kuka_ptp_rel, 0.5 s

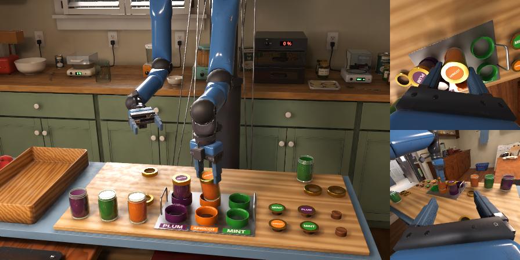R joints -30 -4 84 87 -40 86, 428 151 184, 33 93 -17, 94 -33 0, 86. L joints 38 21 74 -3 -99 -28, 445 508 123, -9 0 -100, -16 99 2, 59. Torso joints 832. Base. Camera 1237 1388 731, -60 -72 -36, -76 65 -2

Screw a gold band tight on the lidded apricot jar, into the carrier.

R: PTP_REL {A1 0.14, A2 -0.29, A3 0.42, A4 0.00, A5 -0.14, A6 0.03}
L: PTP_REL {A1 -0.07, A2 -0.40, A3 0.96, A4 -0.03, A5 -0.45, A6 0.04}
L: GRIP(49.6)
